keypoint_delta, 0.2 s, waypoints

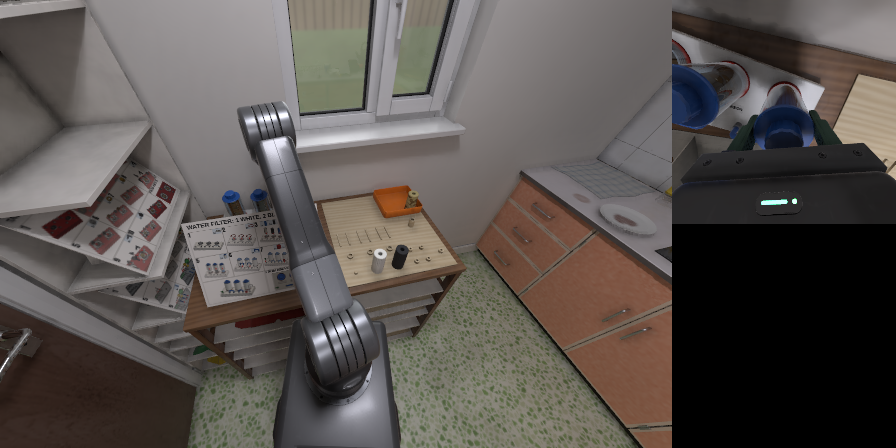R -209 634 772, 0 100 -1, 87 0 49, 70. Base. Camera 777, 0 72 69, 100 0 0

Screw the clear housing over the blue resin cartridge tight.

R500500501498500540501500460 B500500500
